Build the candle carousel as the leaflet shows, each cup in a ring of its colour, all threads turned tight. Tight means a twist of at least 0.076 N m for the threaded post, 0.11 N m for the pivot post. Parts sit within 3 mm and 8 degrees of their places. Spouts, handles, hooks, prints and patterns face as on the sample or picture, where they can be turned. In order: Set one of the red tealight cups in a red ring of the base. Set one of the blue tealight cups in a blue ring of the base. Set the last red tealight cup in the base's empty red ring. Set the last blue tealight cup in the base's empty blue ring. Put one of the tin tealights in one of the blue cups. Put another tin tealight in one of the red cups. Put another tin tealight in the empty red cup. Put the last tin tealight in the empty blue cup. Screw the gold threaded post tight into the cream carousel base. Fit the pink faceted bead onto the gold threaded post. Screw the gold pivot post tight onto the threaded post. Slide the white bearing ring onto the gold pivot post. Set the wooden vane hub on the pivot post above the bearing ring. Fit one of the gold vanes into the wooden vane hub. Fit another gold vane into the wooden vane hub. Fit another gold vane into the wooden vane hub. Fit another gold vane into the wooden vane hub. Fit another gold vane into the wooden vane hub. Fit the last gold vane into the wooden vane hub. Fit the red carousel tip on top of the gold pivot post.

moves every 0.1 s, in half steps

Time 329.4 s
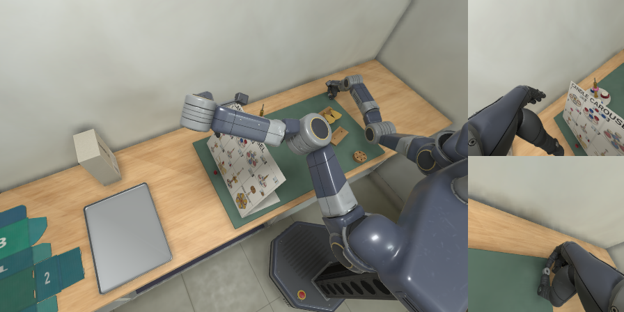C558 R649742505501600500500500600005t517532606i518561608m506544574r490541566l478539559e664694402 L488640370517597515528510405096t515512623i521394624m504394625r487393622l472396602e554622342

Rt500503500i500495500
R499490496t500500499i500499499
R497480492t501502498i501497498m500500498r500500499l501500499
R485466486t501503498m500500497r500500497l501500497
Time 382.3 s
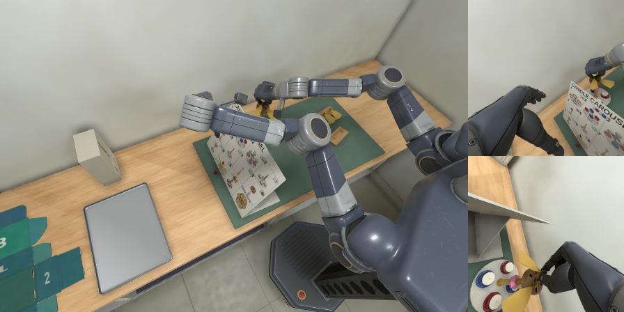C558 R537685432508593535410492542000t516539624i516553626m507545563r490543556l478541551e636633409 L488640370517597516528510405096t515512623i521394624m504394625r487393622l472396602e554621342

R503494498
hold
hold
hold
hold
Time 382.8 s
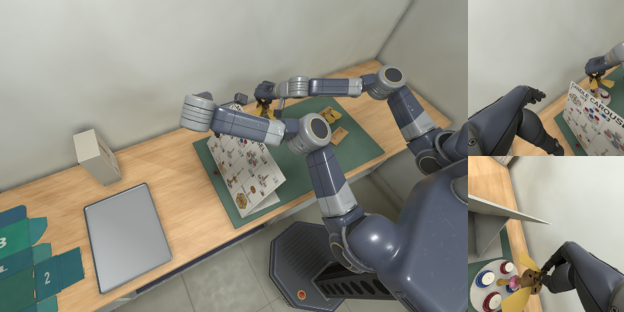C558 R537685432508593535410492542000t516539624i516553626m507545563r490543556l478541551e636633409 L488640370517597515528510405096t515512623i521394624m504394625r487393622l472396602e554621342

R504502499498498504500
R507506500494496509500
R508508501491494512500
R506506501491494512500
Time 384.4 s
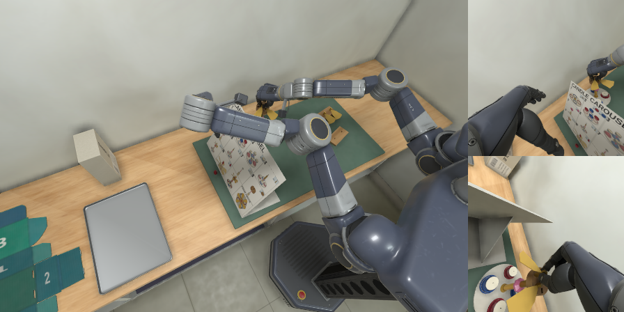C558 R537689432498595530409486538000t516539624i516553626m507545563r490543556l478541551e641638412 L488640370517597516528510405096t515512623i521394624m504394625r487393622l472396602e554622342

hold
hold
R503506500
R503508500
hold
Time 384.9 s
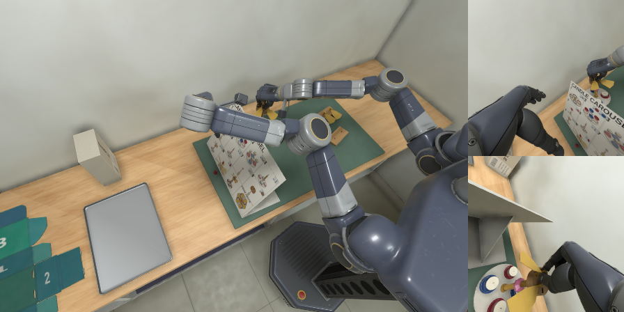C558 R537690432498595530409486538000t516539624i516553626m507545563r490543556l478541551e641638412 L488640370517597516528510405096t515512623i521394624m504394625r487393622l472396602e554622342

R503506498
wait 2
R502502499
R502500499
R502504499
R503510500
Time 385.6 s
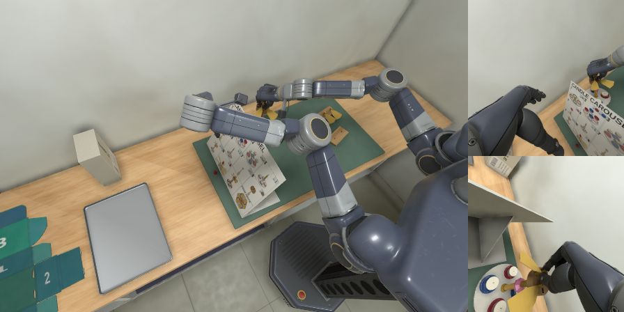C558 R537690432498595530409486538000t516539624i516552626m507545563r490543556l478541551e641638412 L488640370517597516528510405096t515512623i521394624m504394625r487393622l472396602e554622342

R504514499
R504516499e497504500
R503518500e494506499
R503518500e494508499
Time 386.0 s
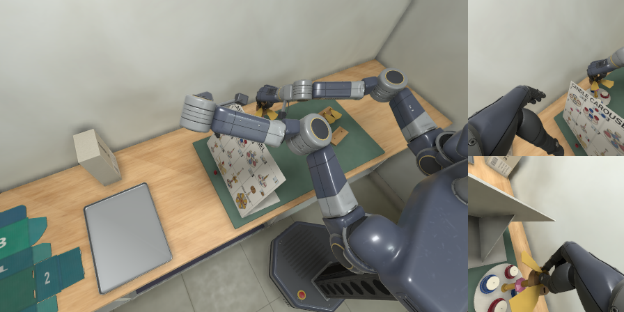C558 R537692432498595530409486538000t515539624i516553626m507545563r490543556l478541551e641638412 L488640370517597516528510405096t515512623i521394624m504394625r487393622l472396602e554622342

R503516500
hold
hold
hold
R503504498t502508497i502489496
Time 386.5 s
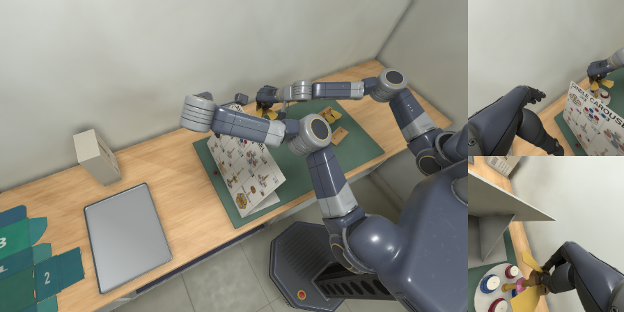C558 R537692432498595530409486538000t515539624i516553626m507545563r490543556l478541551e641639412 L488640370517597516528510405096t515512623i521394624m504394625r487393622l472396602e554622342

R503498498t500499500i500499500
R502496499t500499500i500501500
Rt500498500i500503500
Rt500497500i499504500
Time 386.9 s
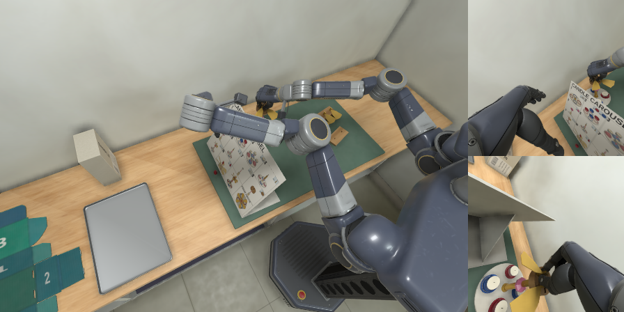C558 R537692432498596530409486538000t514536624i517553626m507545563r490543556l478541551e641638412 L488640370517597515528510405096t515512623i521394624m504394625r487393622l472396602e554622342

Rt500494500i498511500m500499503r500499502l500499501
R504494499t501493500i498514499m500499506r500500504l501497503
R503488500t501496500i499508498r500499504l501498505
R502490499t501500500i500502499r500497504
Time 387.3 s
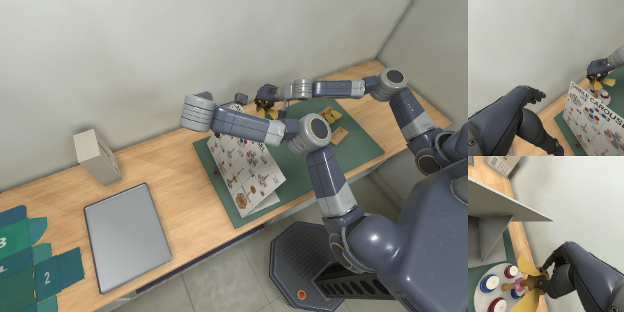C558 R538690432498596530409486539009t515529624i515564625m507544568r490542560l479539555e641638412 L488640370517597516528510405096t515512623i521394624m504394625r487393622l472396602e554622342

Rt500502500m500500502r500498504
Rt500502500m500500502r500499504l500500502
Rr500501503
Rm500500502r500500502l500500502
Rm500500502r500500502
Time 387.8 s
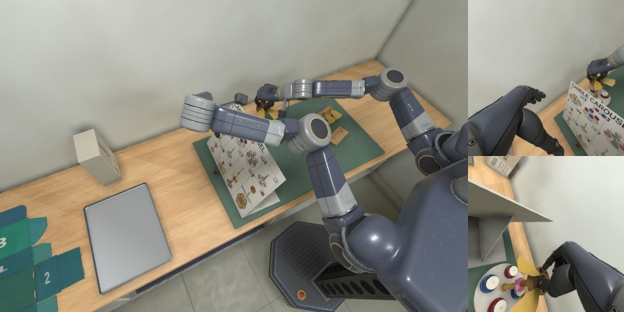C558 R538690432498595530409486538006t515531624i515563625m507543571r490541565l478539558e641638412 L488640370517597516528510405096t515512623i521394624m504394625r487393622l472396602e554622342

Rt500503500i500497500m499500504l500500502
Rt500504500i500496500
hold
Rt500504500i501496500
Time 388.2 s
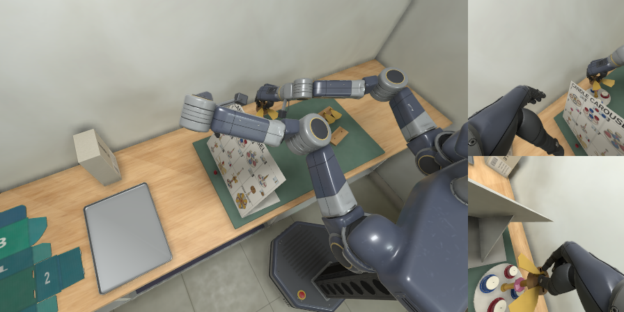C558 R538690432498595530409486538001t515535624i516559625m506543574r490541566l478539559e641638412 L488640370517597516528510405096t515512623i521394624m504394625r487393622l472396602e554622342

Rt500504500i501496500l501500500
Ri500496500
Rt500504500i500496500
Rt499499500i500496500
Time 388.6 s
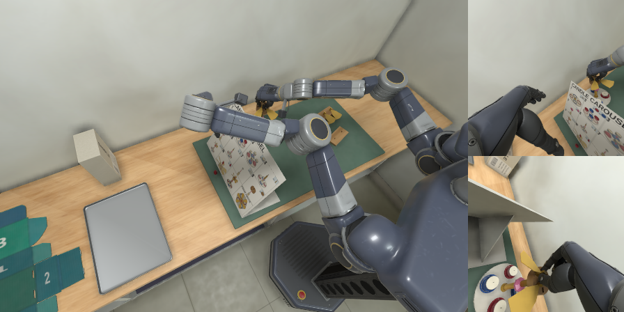C558 R538690432498595530409486538000t515538625i516555626m506543574r490541566l479539559e641638412 L488640370517597516528510405096t515512623i521394624m504394625r487393622l472396602e554622342

Rt500503499i501497499
Rt500507497i501493497m501500497r500500498l500501498
Rt501511496i501492496r500500497l501500497
Rm500500497
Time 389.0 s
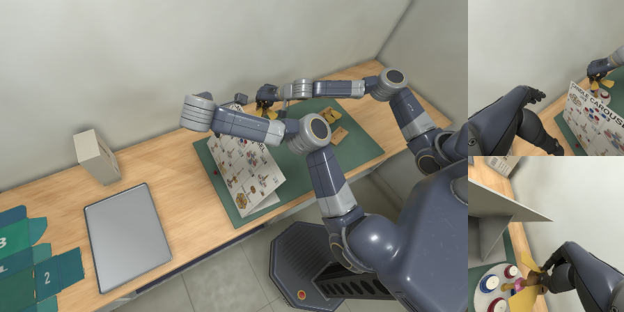C558 R538690432498596530409486539000t515539624i516554625m507544572r490541564l479539557e641638412 L488640370517597515528510405096t515512623i521394624m504394625r487393622l472396602e554622342

Rm500500497r500500497l501500498
Rm500500497r500500497l500500498
Ri502491497m500500497l500500498
Rm500500497r500500497l500500498
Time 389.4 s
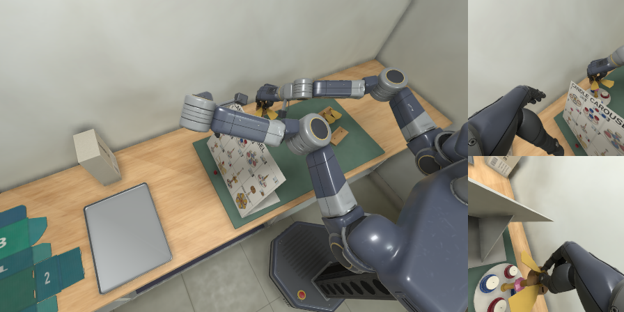C558 R538690432498596530409486539000t515539624i517554625m506544568r490540561l479539555e641638412 L488640370517597515528510405096t515512623i521394624m504394625r487393622l472396602e554622342

hold
Ri501491497m500500497r500501497l500501498
hold
Rm500500497r500501498l500501498
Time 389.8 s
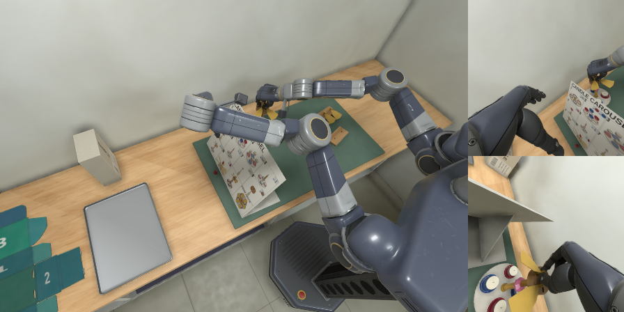C558 R538690432498596530409486539000t515539624i517554625m506544565r490541558l479540552e641638412 L488640370517597516528510405096t515512623i521394624m504394625r487393622l472396602e554622342

hold
Rm500501498r499501498l500501499
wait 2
R502498496504500499500
R501498494510502497500
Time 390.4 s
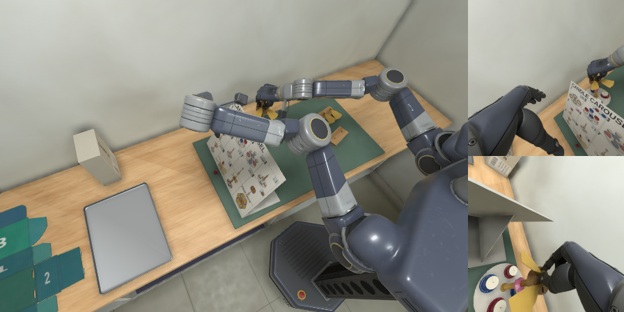C558 R538690432499595531409486538000t515539624i516554625m506545563r490542556l478541551e641638412 L488640370517597515528510405096t515512623i521394624m504394625r487393622l472396602e554622342

R500500493513502498500
R501500492513502498500
R501500492512502496500
R500500493512500496500
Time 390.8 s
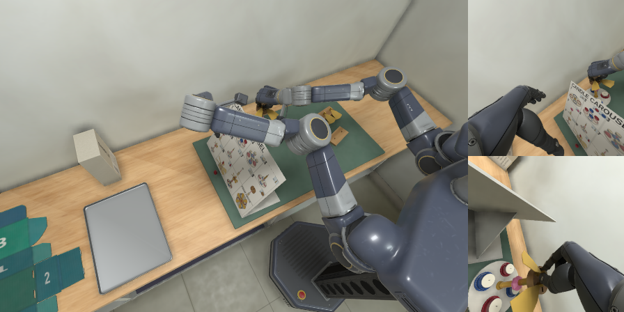C558 R538690432502592540409485539000t515539624i516554625m506545563r490542556l478541551e639636411 L488640370517597515528510405096t515512623i521394624m504394625r487393622l472396602e554622342

R500500493
hold
R503498500494500502500
R504498502488500504500t502508498r500501499l500501500e508502504
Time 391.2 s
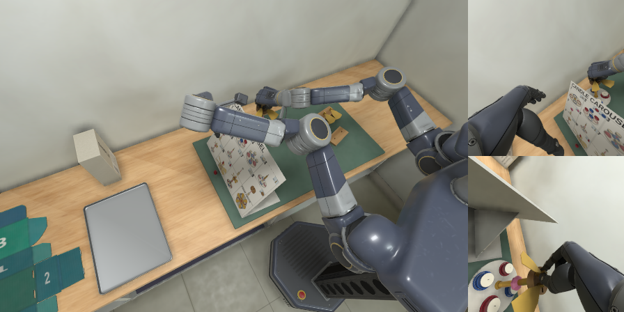C558 R537690431502591541409485538000t515539624i516554625m506545563r490542556l478541551e639636411 L488640370517597516528510405096t515512623i521394624m504394625r487393622l472396602e554622342

R504498502
hold
hold
hold
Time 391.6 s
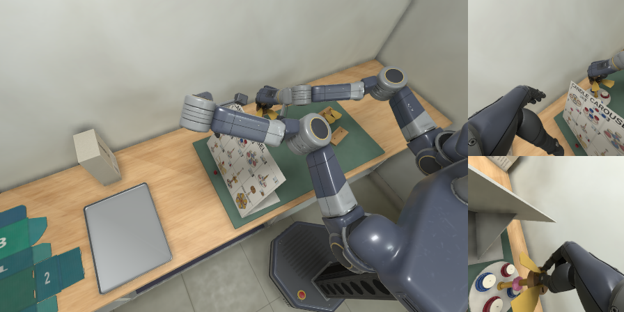C558 R537690431501593538409485539000t515539624i516554625m506545563r490543556l478542551e639636411 L488640370517597516528510405096t515512623i521394624m504394625r487393622l472396602e554621342

R503504498502506506500t502513495i502487494
R503510498504510509500t503516494i503485493
R503512498503508508500
R503512498i503484494
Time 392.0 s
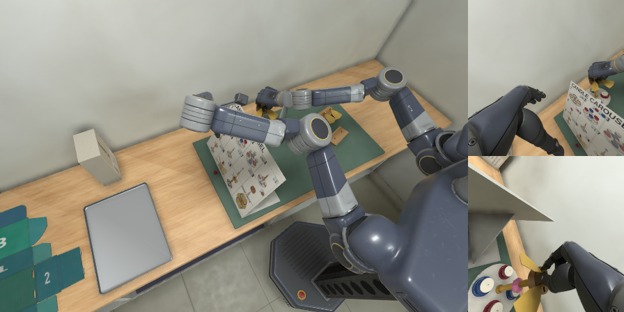C558 R538691431498592540412479543000t515541623i518554625m506545563r490543556l478542551e639637411 L488640370517597516528510405096t515512623i521394624m504394625r487393622l472396602e554621342

R503516500
R503520500
R503516500t505513495i501482492
R503512500499500498500
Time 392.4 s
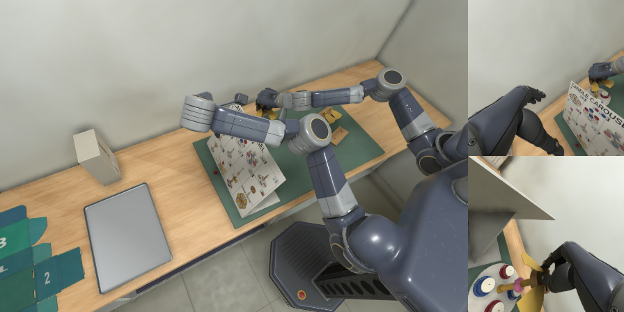C558 R538693431498592540412479543000t515541623i521554626m506545563r490543556l478542551e640638411 L488640370517597516528510405096t515512623i521394624m504394625r487393622l472396602e554622342

hold
hold
R505504496499484498500t505512496
R509500496499468498500t505511496i496485493e537498512
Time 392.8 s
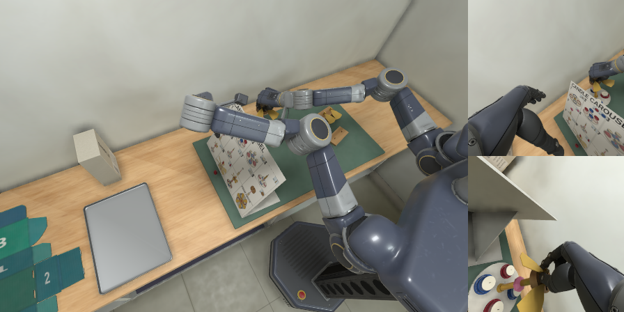C558 R538692431495592539409480536000t515540623i523553625m506545563r490543556l478542551e641638412 L488640370517597516528510405096t515512623i521394624m504394625r487393622l472396602e554622342

R510500497500462500500t506510497i496487494e542500513
R510500497500460500500t506509497i497488495e541502512
R512500499500462500500i500490496
R513502500500462500500t506509497i500491496
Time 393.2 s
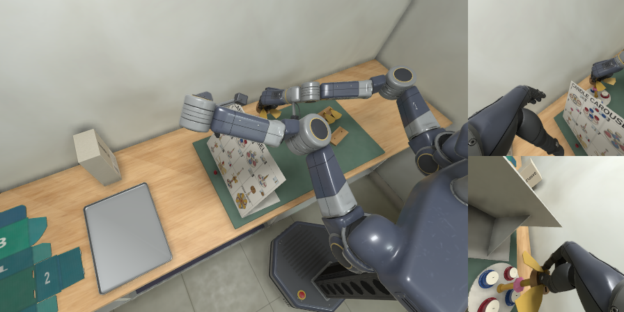C558 R540692431485592536402480508000t515540624i517554625m506545563r490543556l478542551e650638415 L488640370517597516529510405096t515512623i521394624m504394625r487393622l472396602e554622342

R513502500500462500500i501491497
R511500502500462500500t505507498
R512500503500462500500
R512500503500462500500
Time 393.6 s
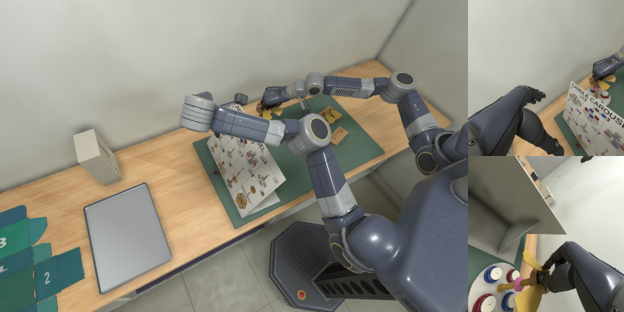C558 R541692431475592530404480480000t516540624i517555626m506545563r490543556l478542551e656644416 L488640370517597516528510405096t515512623i521394624m504394625r487393622l472396602e554622342

R511500502500462500500
R510502503500462500500t503507498
R511502504500462500500
R508502504502466499500e482528493
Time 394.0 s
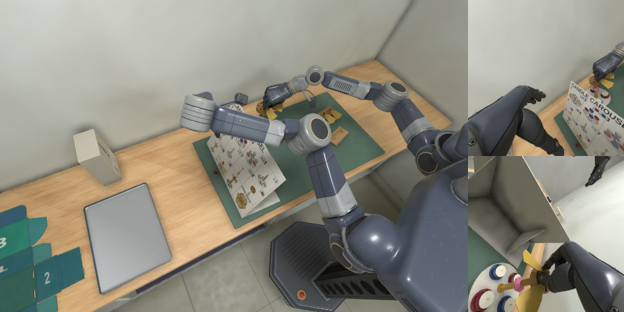C558 R543692432468592523412480457000t516540624i517555626m506545563r490543556l478542551e656655416 L488640370517597516528510405096t515512623i521394624m504394625r487393622l472396602e554622342

R506500501502478499500e482510496
R503500500
hold
hold
Rt502503499i501495498
